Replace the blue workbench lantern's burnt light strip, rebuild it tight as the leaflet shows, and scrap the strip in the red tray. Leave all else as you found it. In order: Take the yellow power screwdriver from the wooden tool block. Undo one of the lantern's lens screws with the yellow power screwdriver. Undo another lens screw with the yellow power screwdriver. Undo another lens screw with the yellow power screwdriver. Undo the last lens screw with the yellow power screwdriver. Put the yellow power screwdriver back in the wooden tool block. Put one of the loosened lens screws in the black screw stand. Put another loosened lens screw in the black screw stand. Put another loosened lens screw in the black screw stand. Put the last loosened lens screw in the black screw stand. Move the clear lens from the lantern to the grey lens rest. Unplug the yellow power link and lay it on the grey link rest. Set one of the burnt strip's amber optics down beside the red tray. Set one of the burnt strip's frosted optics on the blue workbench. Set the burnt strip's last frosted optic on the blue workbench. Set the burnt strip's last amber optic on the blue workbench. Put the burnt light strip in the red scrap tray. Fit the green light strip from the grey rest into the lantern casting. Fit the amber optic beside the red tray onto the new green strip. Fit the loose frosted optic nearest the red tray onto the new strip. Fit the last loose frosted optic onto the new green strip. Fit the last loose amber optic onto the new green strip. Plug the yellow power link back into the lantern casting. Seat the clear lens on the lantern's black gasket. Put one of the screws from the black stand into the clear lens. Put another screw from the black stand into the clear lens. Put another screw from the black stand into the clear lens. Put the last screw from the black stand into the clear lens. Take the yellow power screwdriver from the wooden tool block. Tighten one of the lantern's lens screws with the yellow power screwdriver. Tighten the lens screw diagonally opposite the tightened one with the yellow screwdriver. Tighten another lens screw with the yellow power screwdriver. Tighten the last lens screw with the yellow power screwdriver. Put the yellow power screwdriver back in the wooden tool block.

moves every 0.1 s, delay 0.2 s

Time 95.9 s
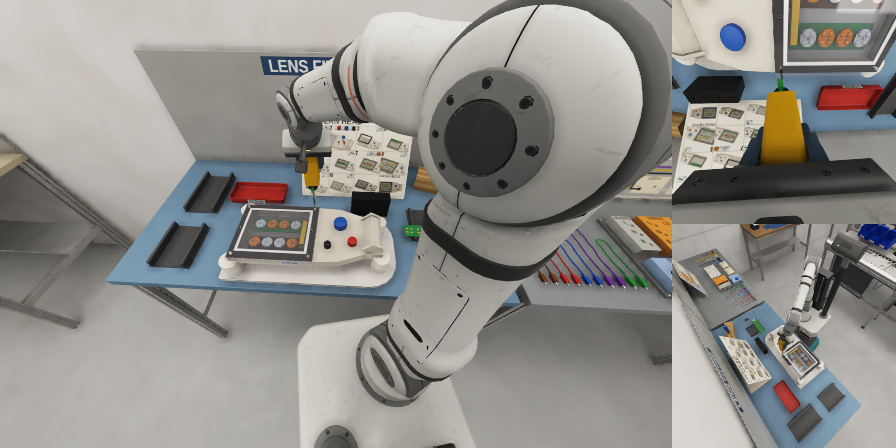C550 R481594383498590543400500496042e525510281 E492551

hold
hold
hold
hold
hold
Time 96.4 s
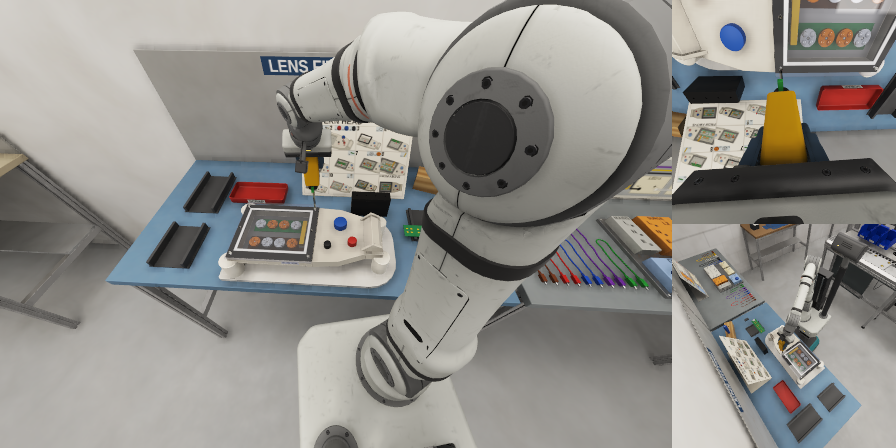C550 R481594383498590543400500496042e525510281 E492551

hold
hold
R500503500
R500494500
R498484500
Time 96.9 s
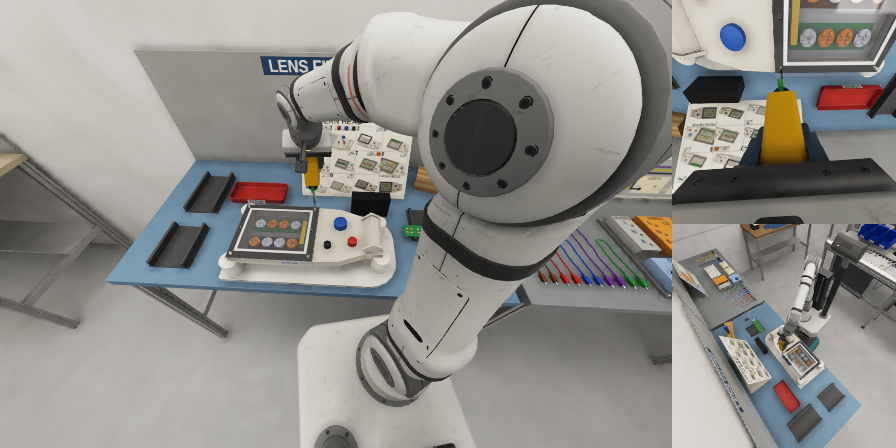C550 R481594383498591542400500496042e526510281 E492551

R493477499
R474483500
R453493502
R441499503
R439500503
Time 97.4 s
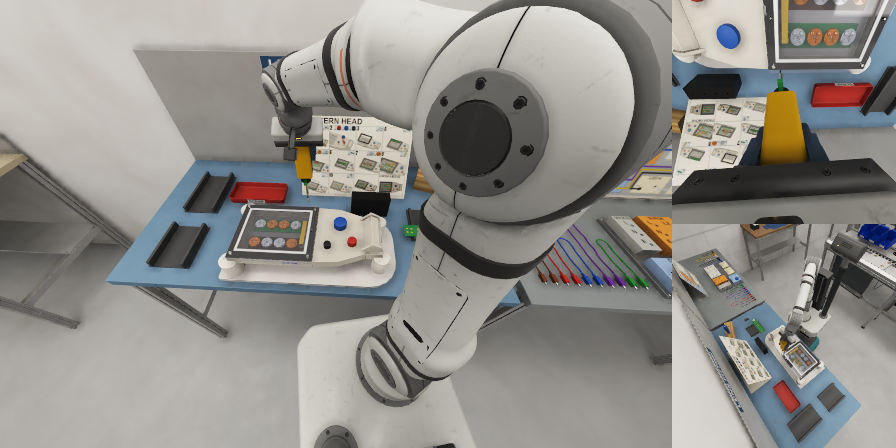C550 R471587383499591541400500497042e522511283 E492551

R439499502
R439499502
R440499503
R444500503
R457505502
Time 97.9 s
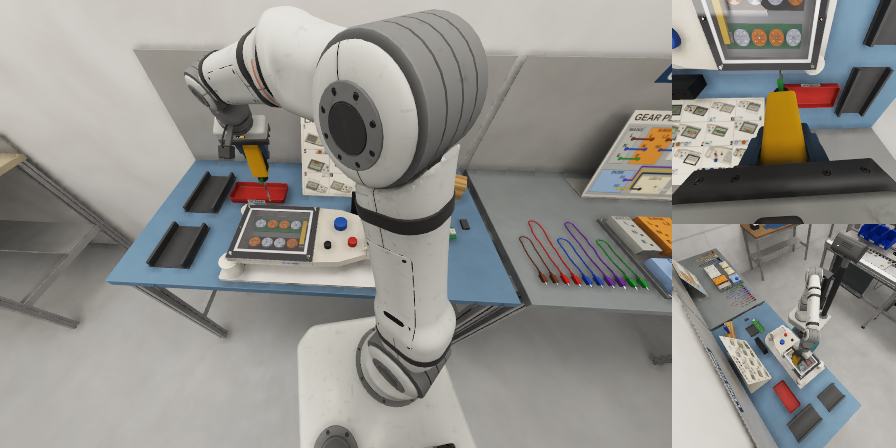C550 R439587384499591541400500497042e505516296 E492551

R472510501
R488507500
hold
hold
hold
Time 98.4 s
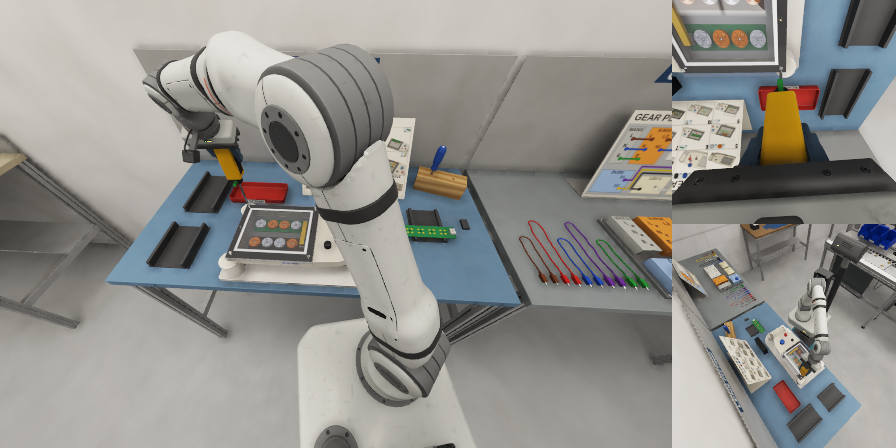C550 R425591385499591541400500496042e496521300 E492551

hold
hold
R500503501
R500508502
R500508501
R500505500
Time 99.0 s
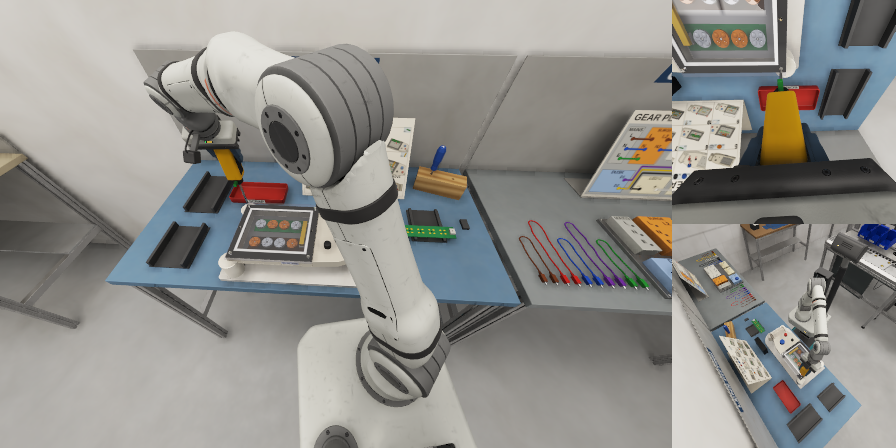C550 R425592386498591541400500496042e496521301 E492551

R501505499
R500507500
R500507500
R500509500
hold
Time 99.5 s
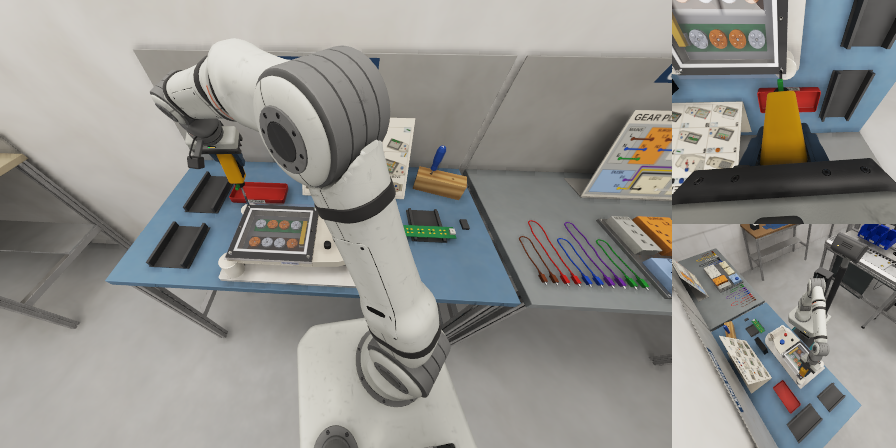C550 R425595386498591542400500496042e495521302 E492551

hold
hold
hold
hold
hold
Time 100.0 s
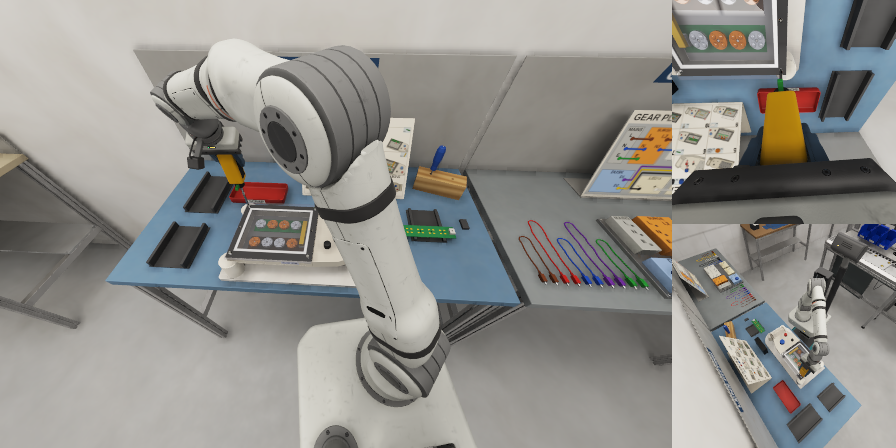C550 R425595386498591541400500496042e495521302 E492551

hold
hold
hold
hold
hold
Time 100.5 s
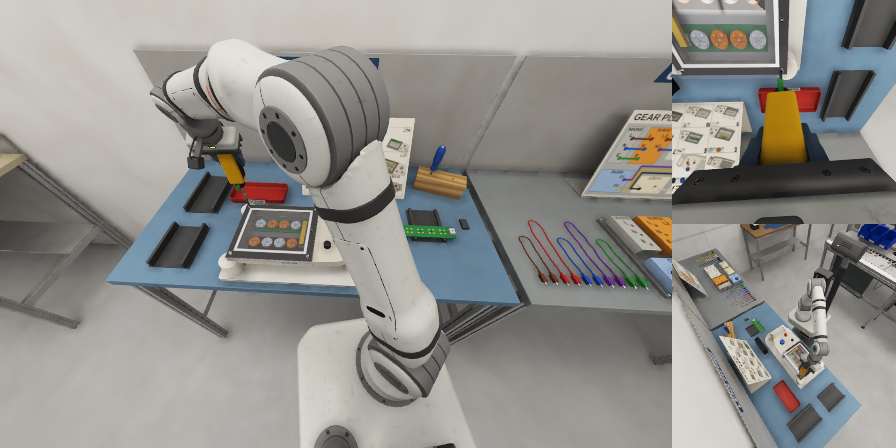C550 R426595386499591542400500496042e495521302 E492551

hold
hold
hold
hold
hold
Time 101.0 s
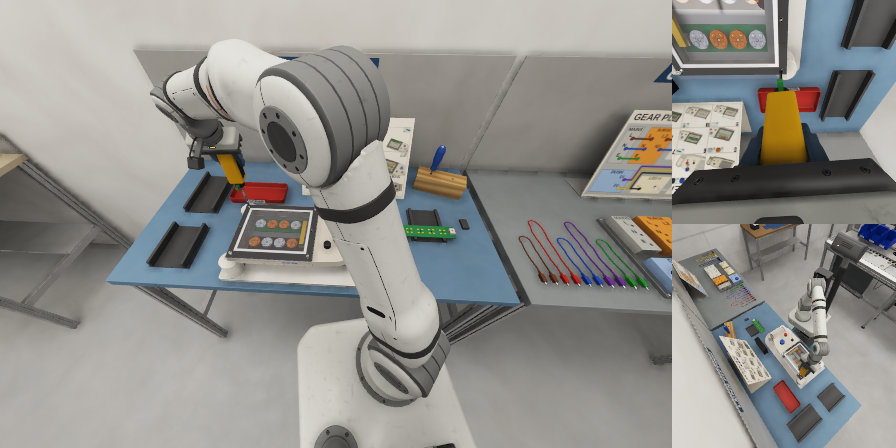C550 R425595386498591542400500496042e495521302 E492551

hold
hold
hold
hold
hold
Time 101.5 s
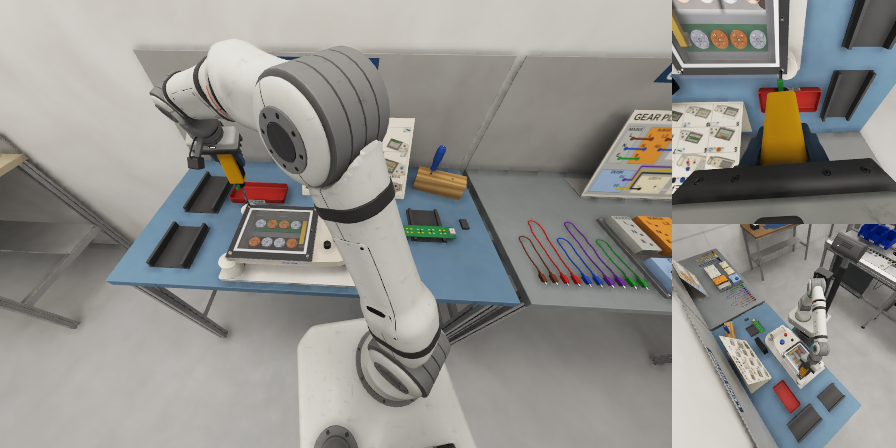C550 R425595386499591542400500496042e495521302 E492551

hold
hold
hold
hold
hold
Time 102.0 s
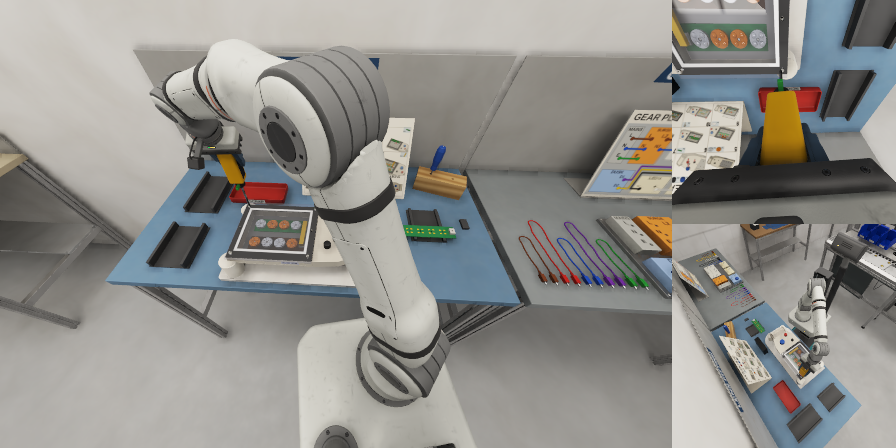C550 R426595386499591542400501496042e495521302 E492551

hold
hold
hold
R499508501
R499502501
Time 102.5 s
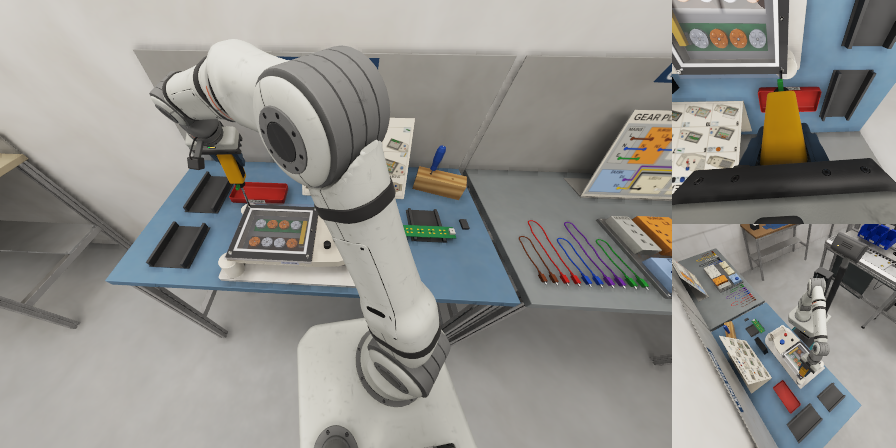C550 R425595386499591542400500496042e495521302 E492551

R499495501
R499486500
R501479499
R501488499
R500501500
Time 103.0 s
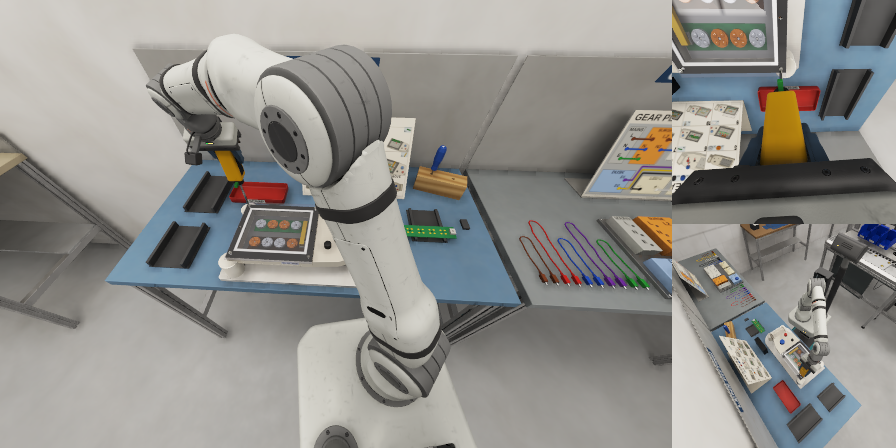C550 R425590386498591541400500496042e496521301 E492551

hold
hold
hold
R500499500
R500500500
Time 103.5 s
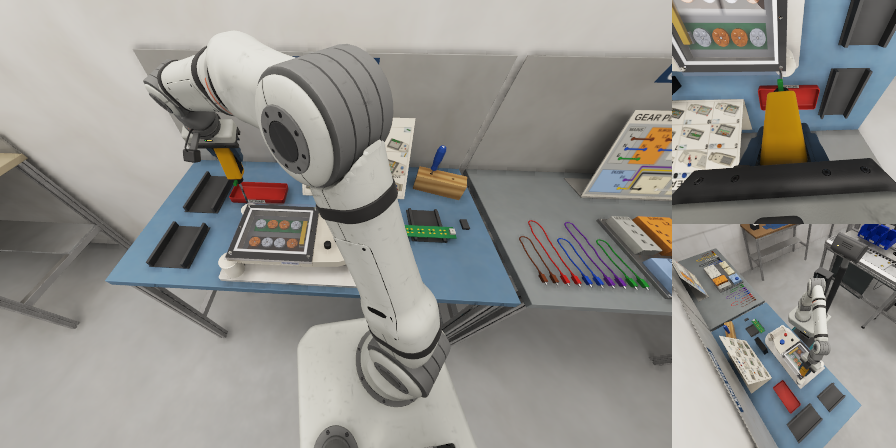C550 R425591386498591541400500496042e496521301 E492551

R500504500
R501507499
R500507500
R500505500
R500506499
R501507499
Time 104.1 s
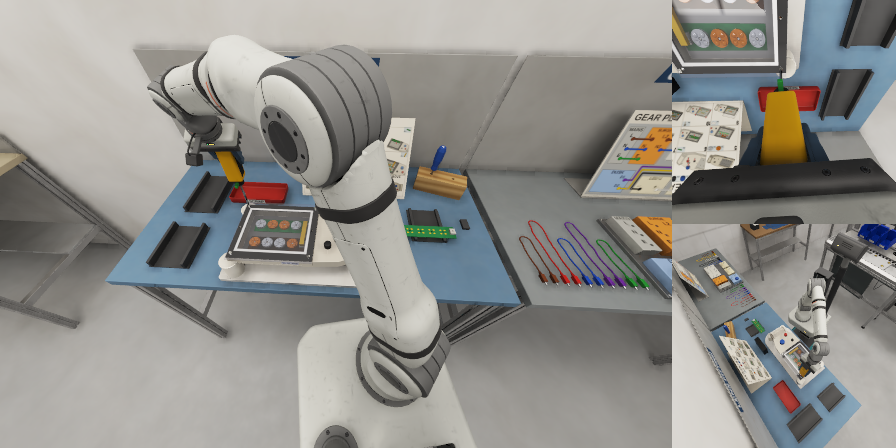C550 R425593386498591542400500496042e496521301 E492551

R500506500
R500507499
hold
hold
R500508500
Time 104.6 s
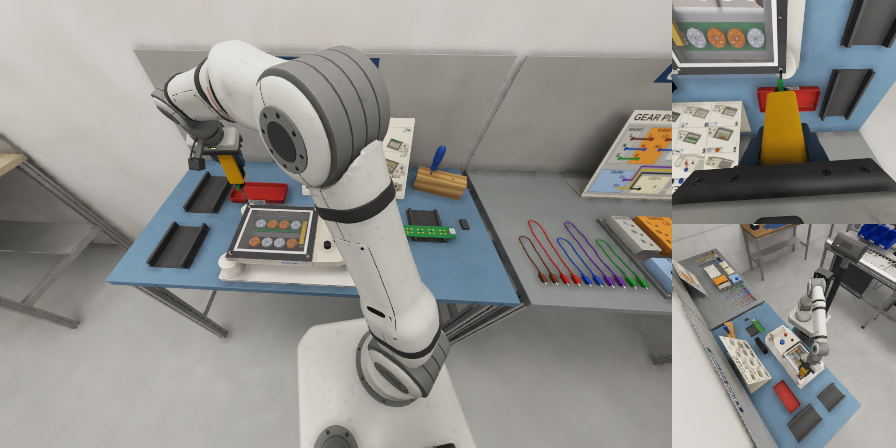C550 R425595386498590543400499496042e495521301 E492551

hold
hold
R500508500
R500509500
hold
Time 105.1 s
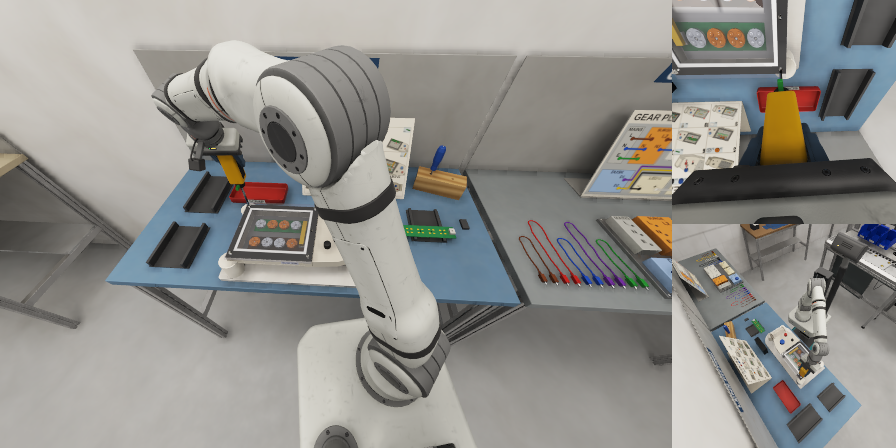C550 R425595386498590543400499496042e495521301 E492551

hold
hold
hold
hold
hold
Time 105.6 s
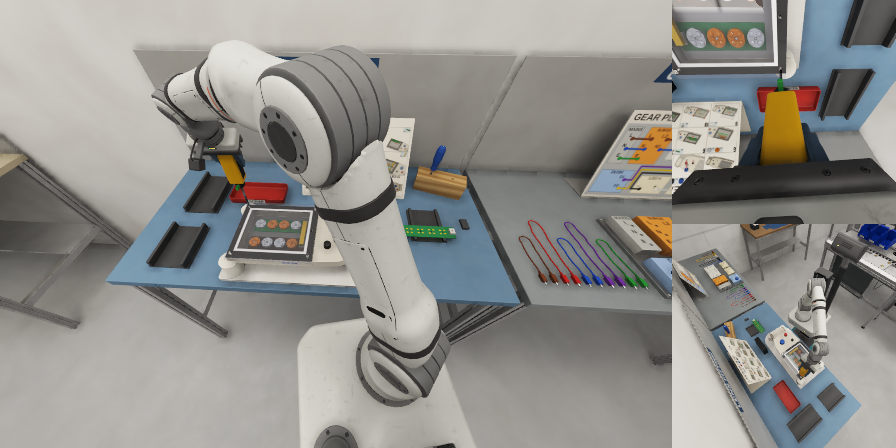C550 R425595386498590543400499496042e495521301 E492551

hold
hold
hold
hold
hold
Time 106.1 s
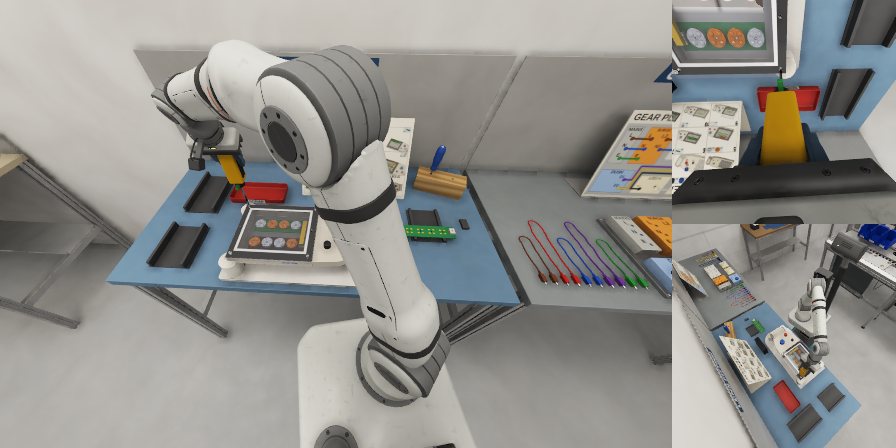C550 R425595386498590543400499496042e495521301 E492551

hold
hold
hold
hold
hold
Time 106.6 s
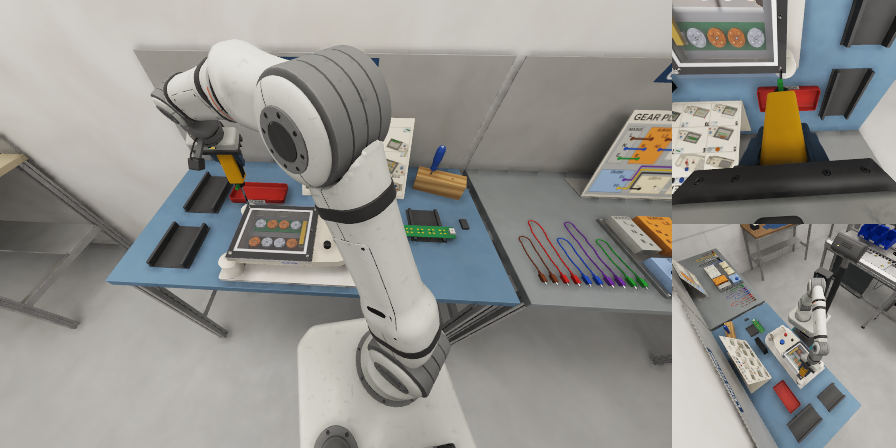C550 R425595386498590543400499496042e495521301 E492551

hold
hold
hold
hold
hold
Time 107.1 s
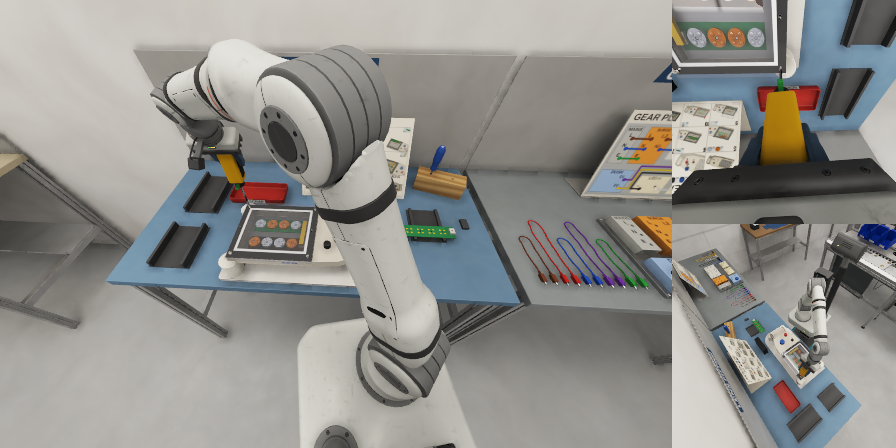C550 R425594386498590543400499496042e495521301 E492551

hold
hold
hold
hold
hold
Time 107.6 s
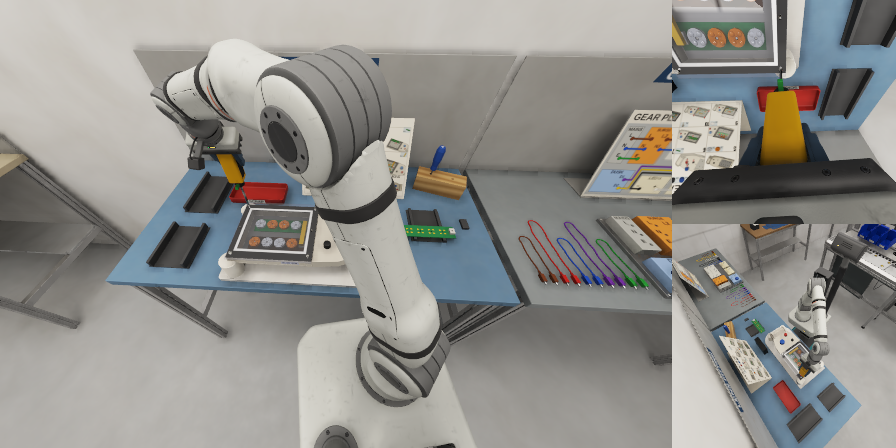C550 R425594386498590543400499496042e495521301 E492551

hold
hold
R500505500
R500496500
R500486496
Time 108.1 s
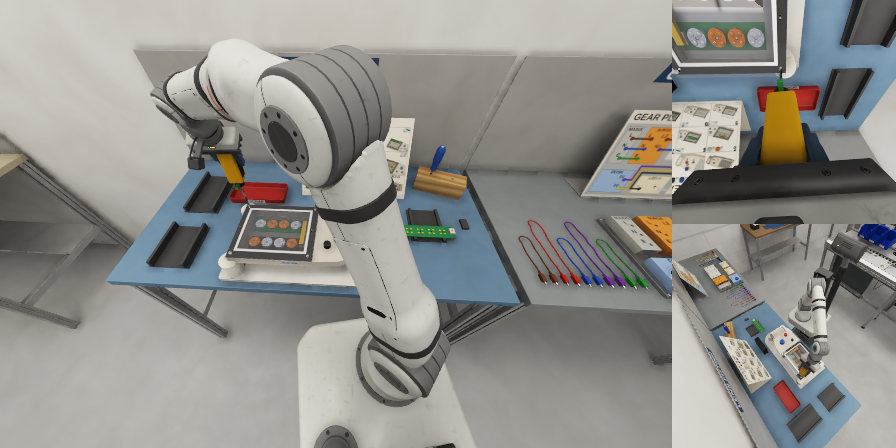C550 R425594386498590543400499496042e495521301 E492551

R500478488
R499483468
R497493450
R497498439
R498498436
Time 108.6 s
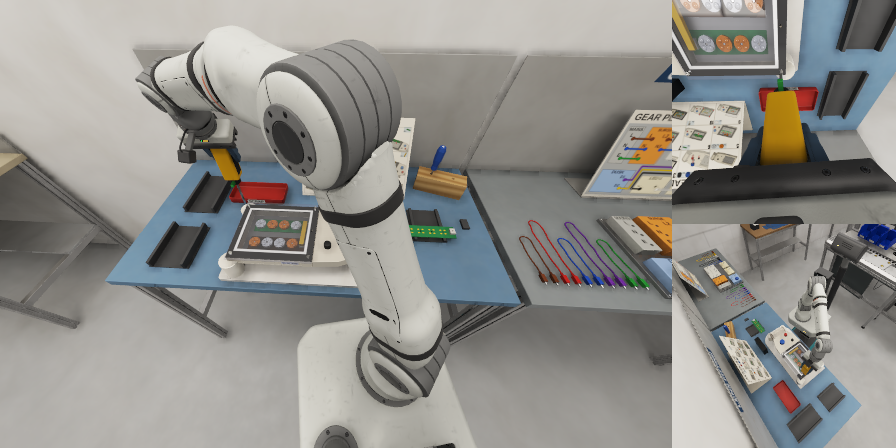C550 R425588377498591542400500496042e500517294 E492551

R498499437
R498500440
R498504453
R499509470
R499508486
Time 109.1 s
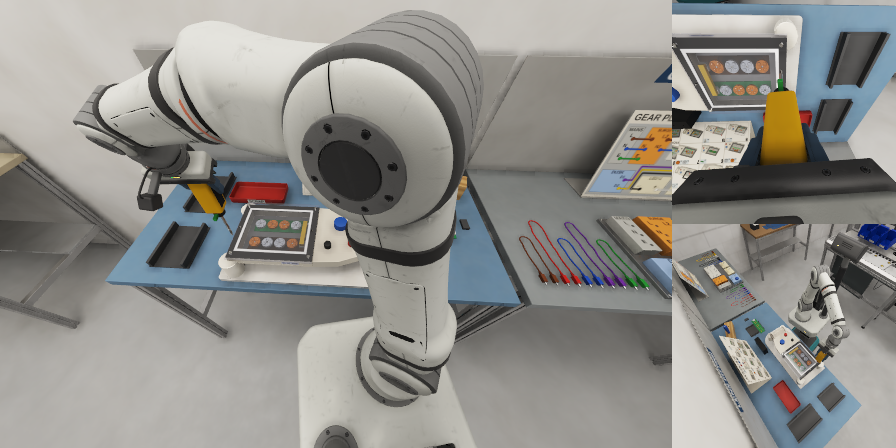C550 R424588345498591542400500496042e508513281 E492551

R500503496
hold
hold
R499503500
R498507500
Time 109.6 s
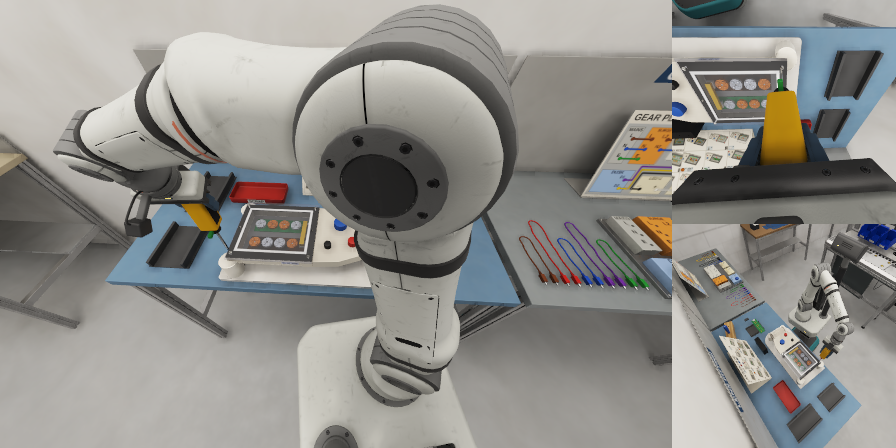C550 R423591340498591542400500496042e508513280 E492551

R499508500
R500505500
R500505500
R500506500499500500500
R500507500
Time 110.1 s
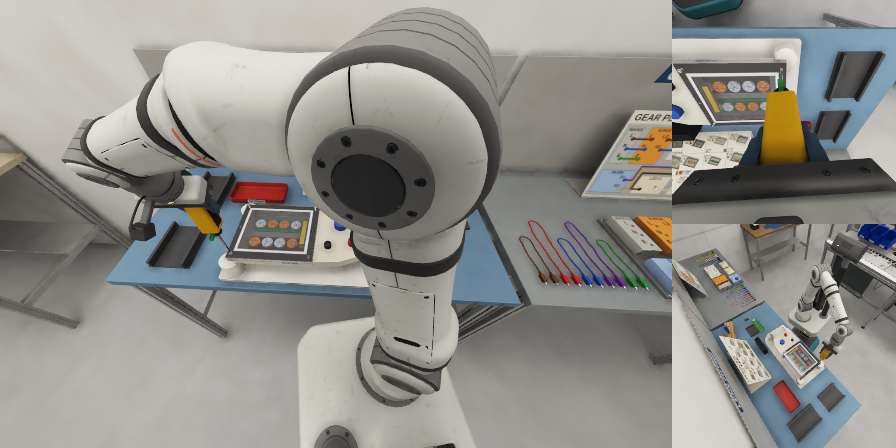C550 R423594340498591542400500496042e507513281 E492551

R500510500
hold
hold
hold
R500511499
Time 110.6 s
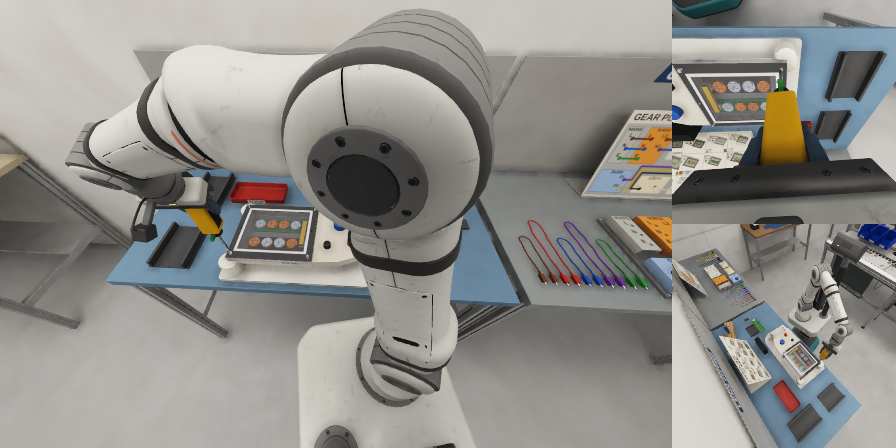C550 R423594340499590543400500496042e506513281 E492551

hold
hold
hold
hold
hold
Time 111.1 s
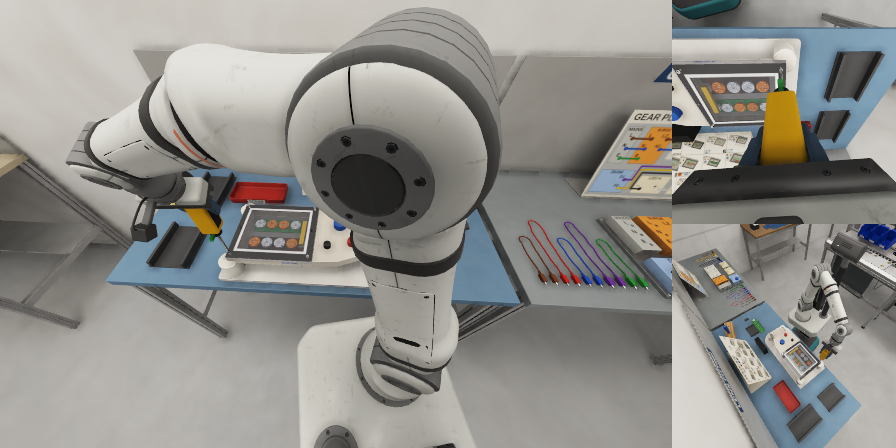C550 R423594340498591542400500497042e506513281 E492551

hold
hold
hold
hold
hold
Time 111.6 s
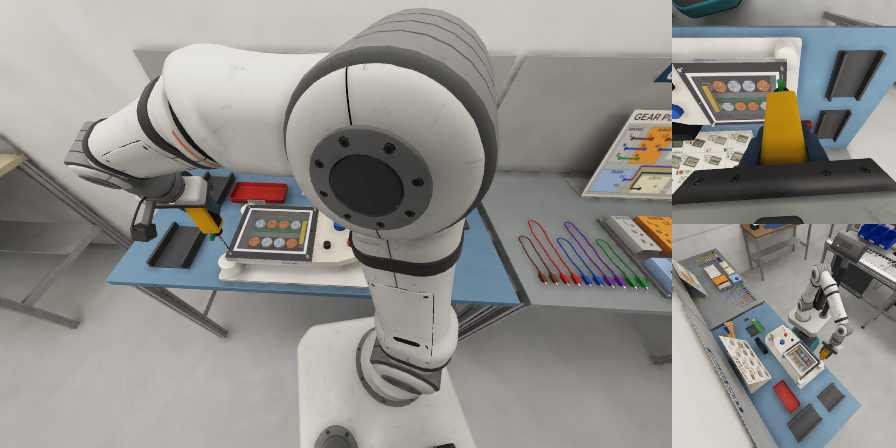C550 R423594340498590543400499496042e506513281 E492551

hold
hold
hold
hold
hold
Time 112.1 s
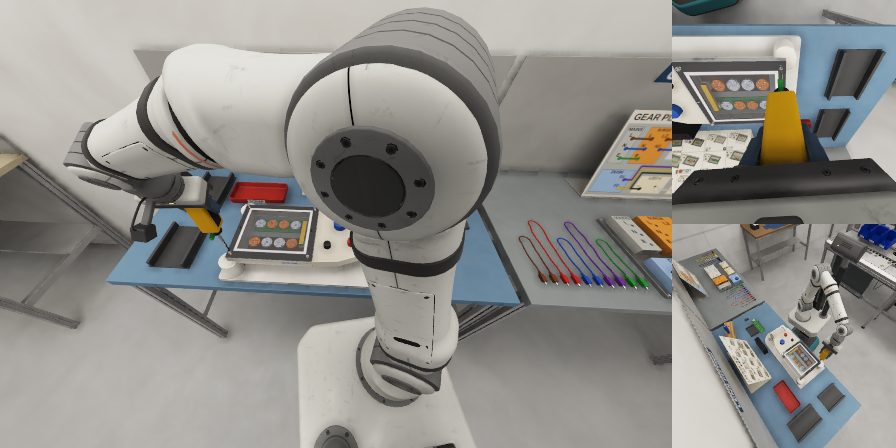C550 R422594340497590543400498496042e507513281 E492551

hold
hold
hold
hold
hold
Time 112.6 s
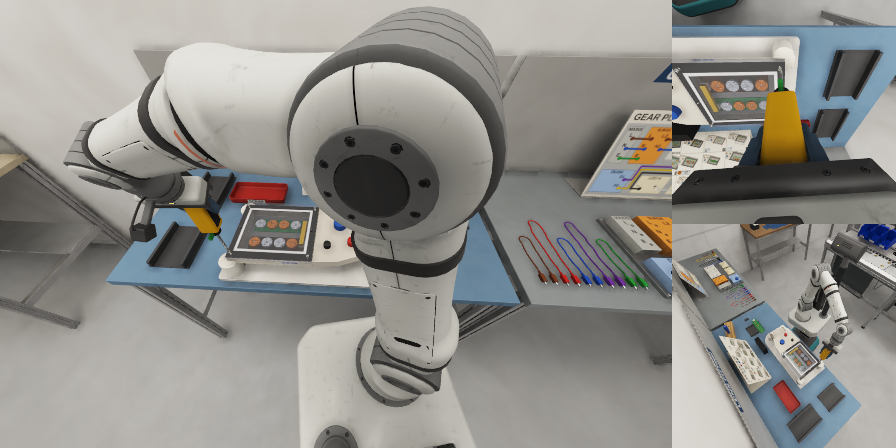C550 R423594340497591542400499496042e506513281 E492551

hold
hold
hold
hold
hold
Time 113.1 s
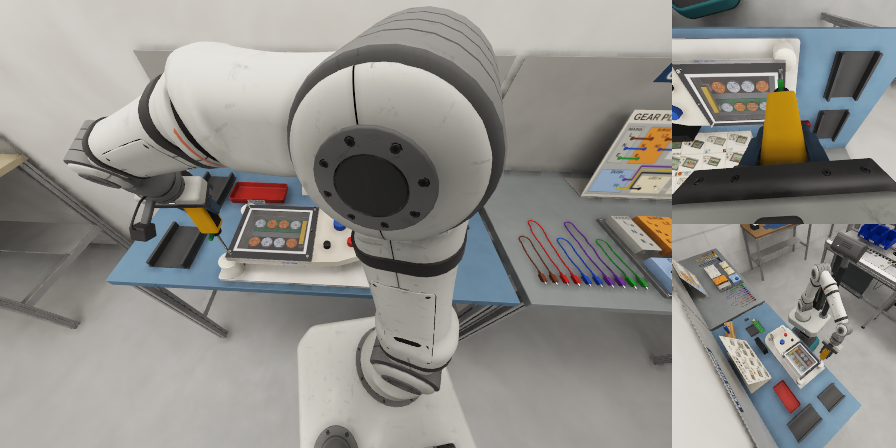C550 R423593340498591542400499496042e506513281 E492551

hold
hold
R500502500
R500494500
R503484500
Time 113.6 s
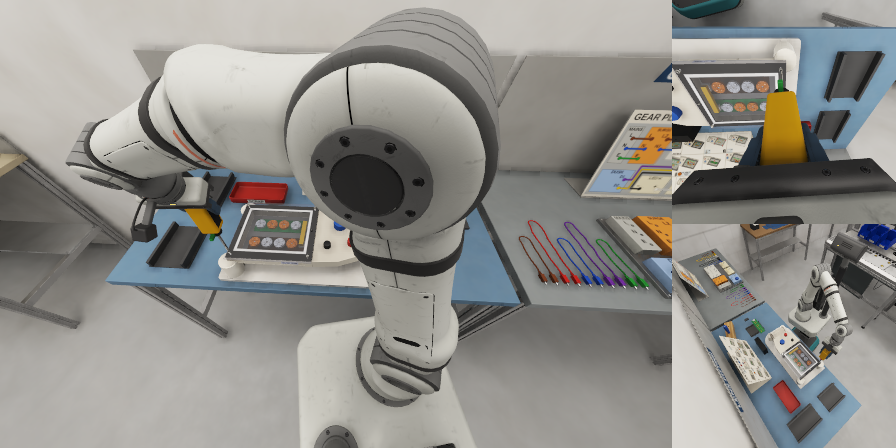C550 R423594340498591542400499496042e506513281 E492551

R509477499
R527483498
R546493498
R559498497
R562499496
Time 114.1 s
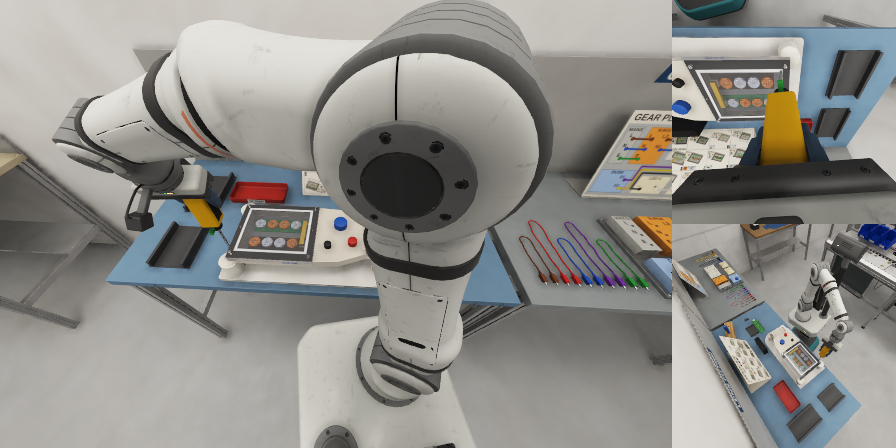C550 R431588339498591541400500496042e518511277 E492551

R562500496
R562499497
R561499497
R557500497
R544505497
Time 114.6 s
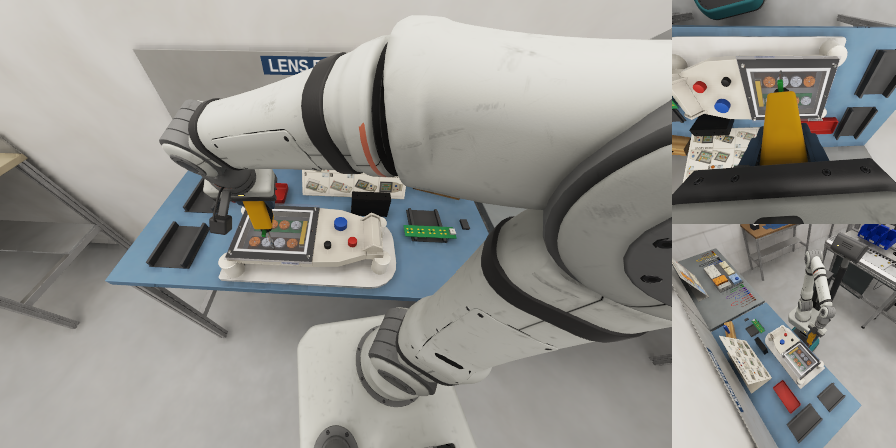C550 R463588338498591541400499496042e542510263 E492551

R528509498
R512507500
R503502500
R501500500
hold
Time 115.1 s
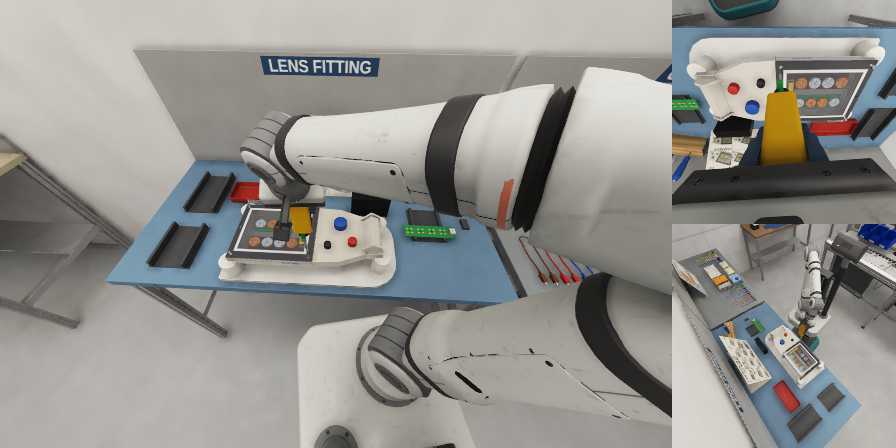C550 R479590337498591541400500496042e550513255 E492551

R500500500
R499503498
R499507497499500500500
R500507498
R500505500
R500505500
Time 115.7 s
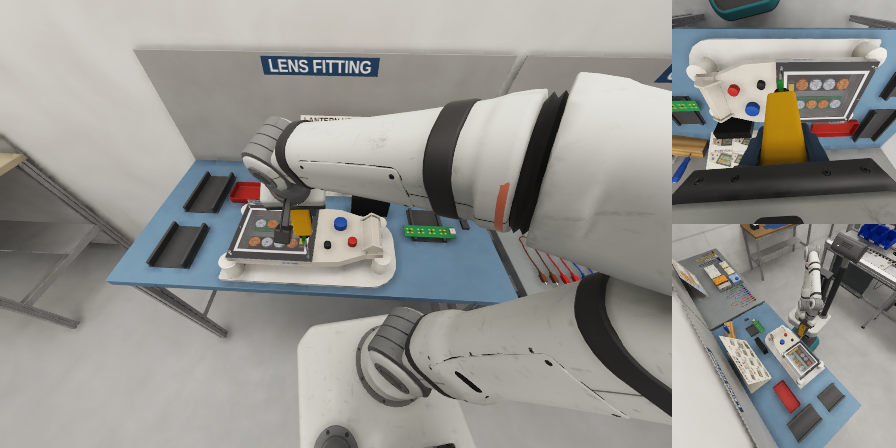C550 R479593336498592540400500496042e549512256 E492551

R500507499
R500507499
R500509500
hold
R499510500
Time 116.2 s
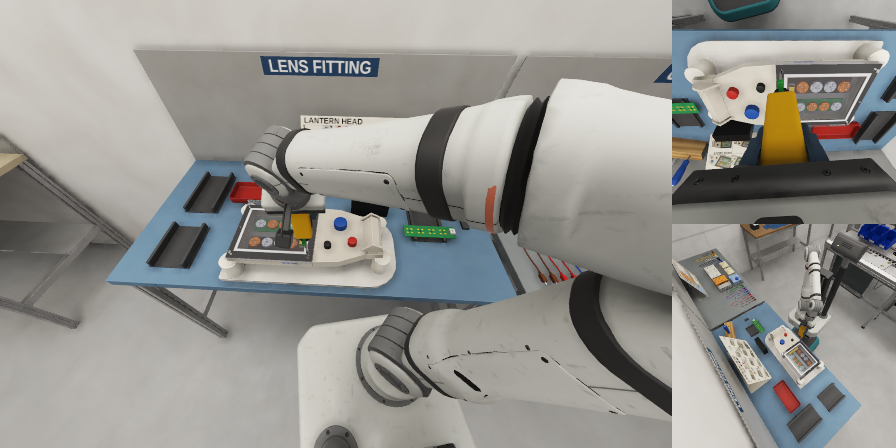C550 R479595337499591541400500497042e549512257 E492551

hold
hold
hold
hold
hold
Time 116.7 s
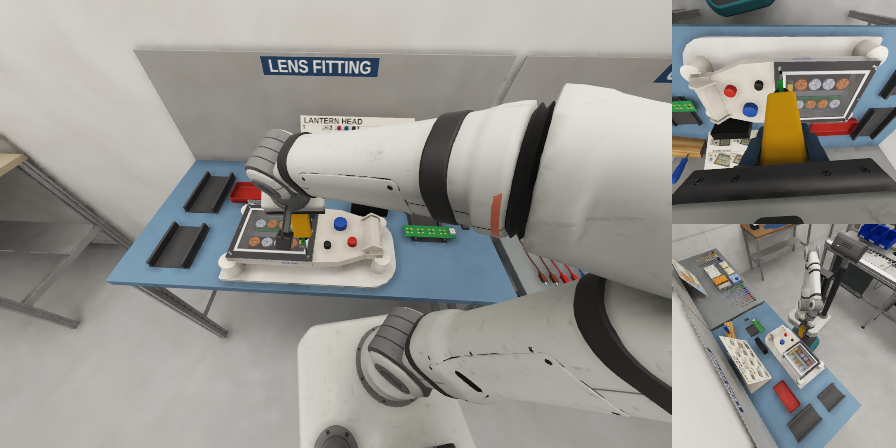C550 R479594337496591542400498496042e549512256 E492551

hold
hold
hold
hold
hold
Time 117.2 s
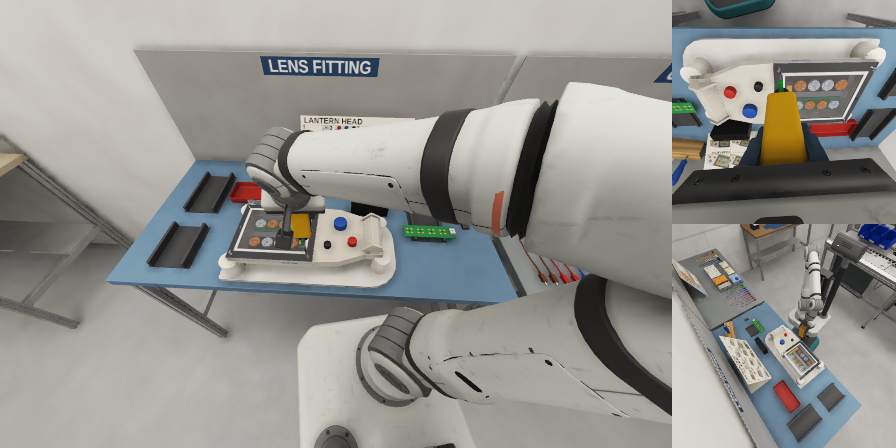C550 R479594336497591540400499496042e549512257 E492551

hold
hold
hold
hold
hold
